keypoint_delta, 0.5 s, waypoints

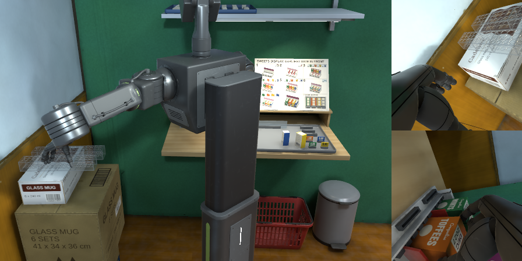R 3 722 1920, -6 87 49, -100 -4 -5, 39, tips 12 4 104, 12 73 105, 5 38 53, -9 36 47, -18 35 43. L -496 621 1138, 0 100 0, 91 0 -41, 81, tips 13 10 103, 18 -89 104, 3 -90 105, -11 -90 102, -24 -88 86. Base. Camera 802, 0 40 92, 100 0 0

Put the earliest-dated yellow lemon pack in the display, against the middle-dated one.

R501500500503501501494499500t500497500i500504500m500500500r500500500l500500500 L500500500500500500500500500 B500500500
